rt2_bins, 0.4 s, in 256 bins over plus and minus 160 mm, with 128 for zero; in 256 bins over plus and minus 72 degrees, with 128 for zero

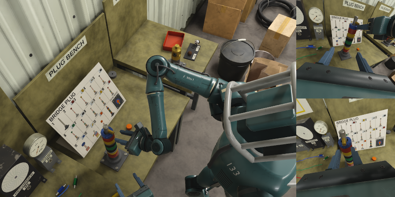R 491 -175 310, 79 -44 -42, -48 -88 2, 32. L 463 7 277, 48 -82 -31, -86 -50 0, 68. Base. Camera 374 340 1299, 0 -58 -81, -100 2 -1

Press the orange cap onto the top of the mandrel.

0 112 96 87 139 145 124 141 128 128 128 128 128 128 96 128 128 128
